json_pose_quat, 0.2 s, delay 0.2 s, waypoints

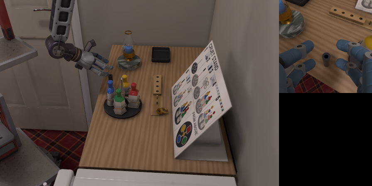R 345 469 119, 27 74 -62, 94 -34 -1, 36, tips 18 -26 146, 18 26 147, -18 26 147, -18 -26 147. Base. Camera 1194 -199 827, -54 56 -62, 72 69 0
{"arm": {"position": [0.345, 0.469, 0.119], "rotation": [0.251, -0.739, -0.514, -0.355], "gripper": 0.036, "thumb": [0.018, -0.026, 0.146], "index": [0.018, 0.026, 0.147], "middle": [-0.018, 0.026, 0.147], "ring": [-0.018, -0.026, 0.147]}, "base": [0.000, 0.000, 0.000]}

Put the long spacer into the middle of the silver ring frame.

{"arm": {"position": [0.350, 0.480, 0.100], "rotation": [0.252, -0.739, -0.513, -0.357], "thumb": [0.018, -0.026, 0.147], "ring": [-0.018, -0.027, 0.147]}, "base": [-0.001, -0.001, 0.001]}
